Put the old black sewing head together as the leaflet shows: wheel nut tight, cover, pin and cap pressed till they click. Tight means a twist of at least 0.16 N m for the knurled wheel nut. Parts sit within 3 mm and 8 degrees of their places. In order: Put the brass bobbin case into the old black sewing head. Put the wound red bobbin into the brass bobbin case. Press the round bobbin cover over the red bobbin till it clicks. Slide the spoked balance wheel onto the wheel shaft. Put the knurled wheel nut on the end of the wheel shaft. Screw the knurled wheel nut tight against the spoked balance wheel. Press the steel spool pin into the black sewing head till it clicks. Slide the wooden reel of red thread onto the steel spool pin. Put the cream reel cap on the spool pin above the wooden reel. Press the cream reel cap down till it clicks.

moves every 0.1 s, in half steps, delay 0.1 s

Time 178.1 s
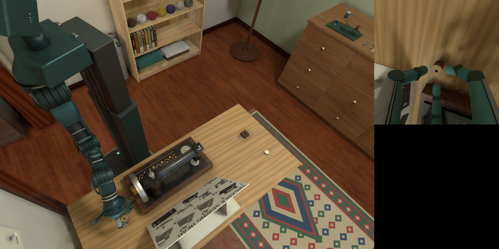C557 R435762296508599487471514595044t500470652i527515652m474515652e391735369

R506528491524500516500
R501534496514500509500
R500530498507500505500
R500522500
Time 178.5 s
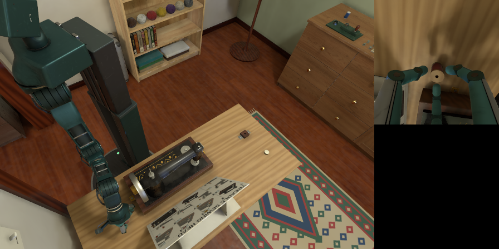C557 R436769295500600500470500596044t500470652i527515652m474515652e395733363

R500512500
hold
hold
hold
Rt500504500i496498500m504498500
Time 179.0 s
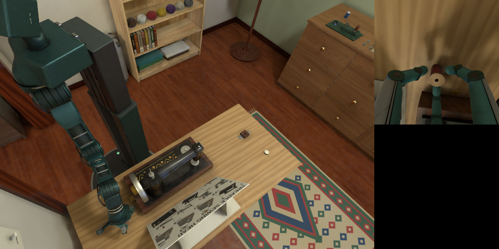C557 R436770295500600500471500596044t500470652i527515652m474515652e395734363

R500500500
Rt500504500i496498500m504498500
Rt500504500i496498500m504498500
Rt500504500i496498500m504498500
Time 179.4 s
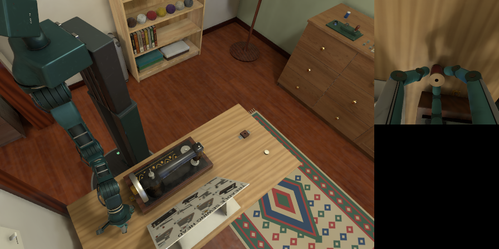C557 R436770295500600500471500596034t500475652i522513652m478513652e395734363

Rt500504500i496498500m504498500
Rt500504500i496498500m504498500
Rt500502500i497498499m503498499
Rt500508497i489494495m511494495
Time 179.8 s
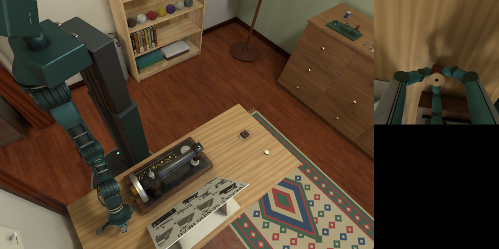C557 R436770295500600500471500596029t500478653i520511653m480511653e395734363

Rt500514493i482490490m518490490
R500490500t500516492i480489488m520489488
R500472500498500498500t500515493i481489489m519489489
R499452494491504494500t500514493
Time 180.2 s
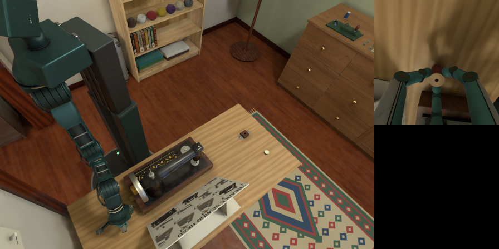C557 R436768295500600499471501596025t500479652i518511652m482511652e395733363

R497434486479508486500
R496418478469510480500
R496406472460512475500
R497398464463516477500
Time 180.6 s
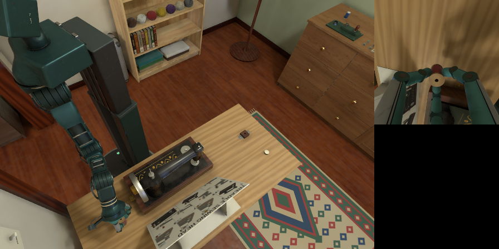C557 R435751290512597479479524595025t500479652i518511652m482511652e393734365

R496394462472516481500
R497392458483516487500
R497392456492516491500
R499392455499516494500
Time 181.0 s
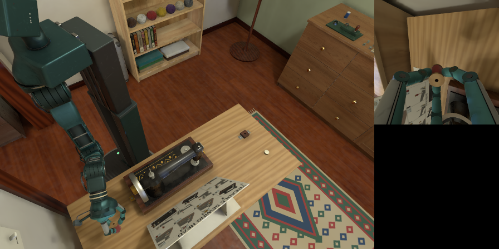C557 R435729281519591463493539592025t500479652i518511652m482510652e398732357

R497392456501516496500
R497392458501514496500
R499390457504514497500
R497392458504514499500
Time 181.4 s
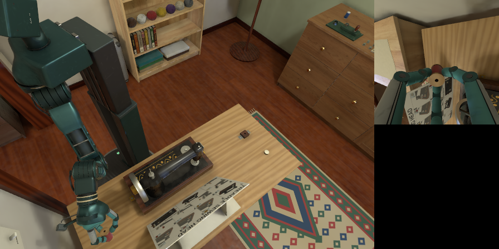C557 R434706272518591462504538592025t500479652i518511652m482510652e410719336

R497392458504514497500
R498398462502512498500
R499404465499510496500
R498420472495508497500
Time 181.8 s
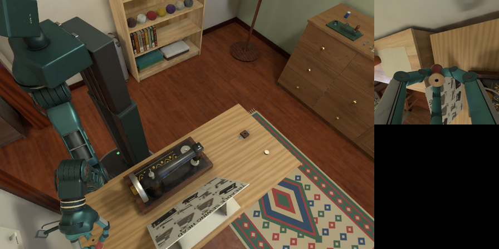C557 R434685264516591462513536592025t500479652i518511652m482510652e417702319

R497436476495506497500
R499460486495504497500
R499482494
R500496498
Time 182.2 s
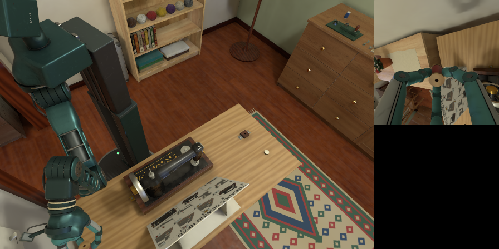C557 R434676260517590459517538591025t500479652i518511652m482510652e419695315

hold
hold
B498500499
B492500497
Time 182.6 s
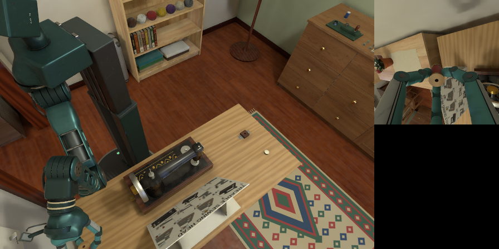C557 R434676260517590459517539591025t500479652i518511652m482510652e419695315

B483500494
B473500492
B463500490
B455500487
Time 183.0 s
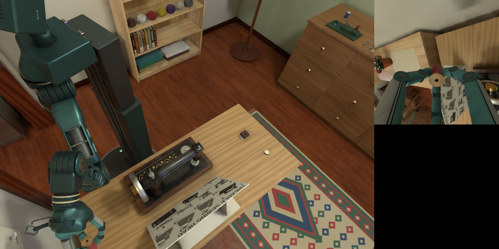C557 R437676267516590459519538590025t500479652i518511652m482510652e424695322

B448501484
B442501481
B437501480
B432501479
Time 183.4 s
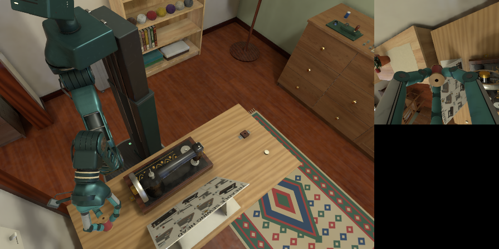C557 R446676283514590458523539589025t500479652i518511652m482510652e435695339

B430501478
B428501477
B427502477
B428502476
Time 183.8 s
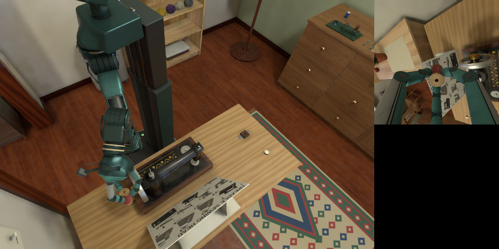C557 R458676302511589457529539587025t500479652i518511652m482510652e451695359

B431502479
B434501482
B438501482
R520498510500500502500 B444501482
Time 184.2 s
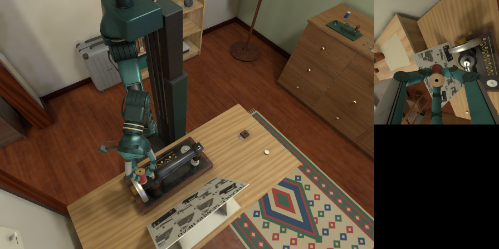C557 R470676319509590456535538586025t500479652i518511652m482510652e469695377

R510498508 B451501484
B459501487
B468500490
B477500493
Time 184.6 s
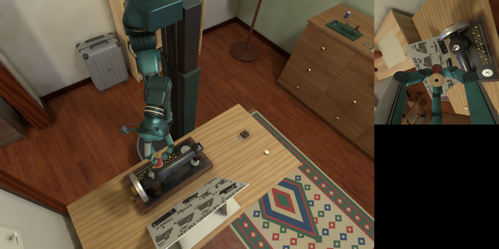C557 R479675331506590456538539584025t500479652i518511652m482510652e480694387

B486500496
B494500499
B494500509
B487500522
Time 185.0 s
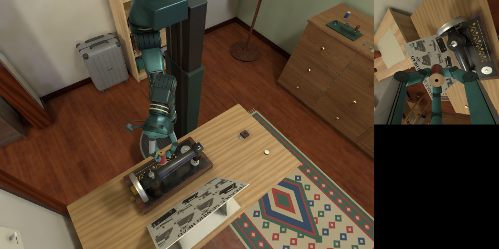C557 R482676332506590457539538584025t500479652i518511652m482510652e483694389

B478499538
R517498511 B470499551
R520498508498498502500 B464498559
B460498567
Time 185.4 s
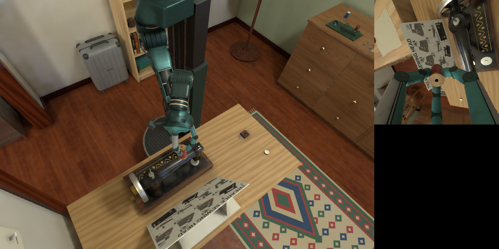C557 R510676342512590458527538588025t500479652i518511652m482510652e503694398

B457497574
B455497578
B453496581
B454496580
